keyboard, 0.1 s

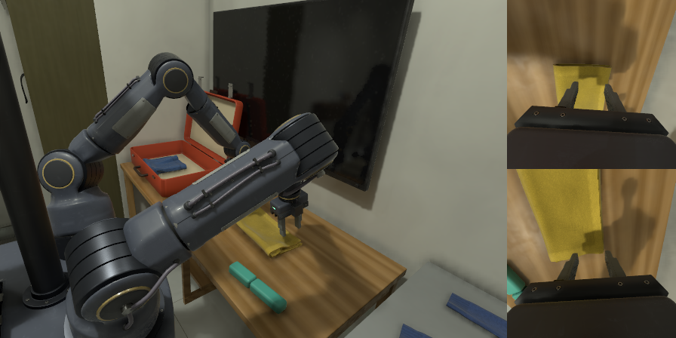R 146 507 740, 15 98 11, 83 -19 52, 50. L 17 507 892, 24 96 16, 82 -29 50, 49. Base. Camera 581, 2 39 92, 100 -6 0

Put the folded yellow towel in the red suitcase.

R> a4 f3 s2 k1 j2 z4 L> d1 f4 w1 k2 j2 z5
